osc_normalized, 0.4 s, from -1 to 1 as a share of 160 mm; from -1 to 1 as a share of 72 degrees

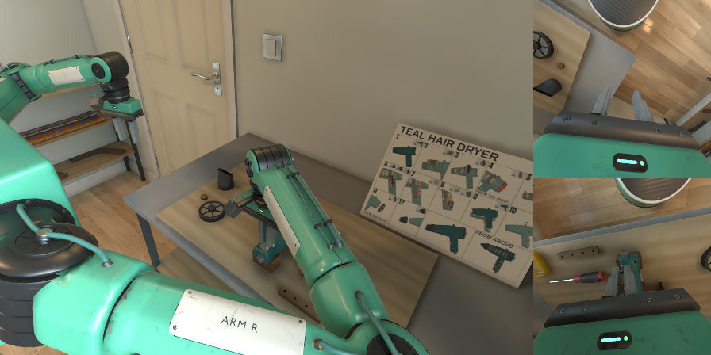R 448 -292 126, -1 -1 -100, 0 100 -1, 8. L 435 245 209, -1 0 -100, -35 94 0, 40. Base. Camera 67 -594 651, 63 51 -58, 64 -77 2

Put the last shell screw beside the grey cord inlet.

[0.019, 0.161, -0.024, 0.000, 0.000, 0.000, 0.90, 0.001, 0.003, -0.001, 0.000, 0.000, 0.000, 0.28, 0.000, 0.000, 0.000]
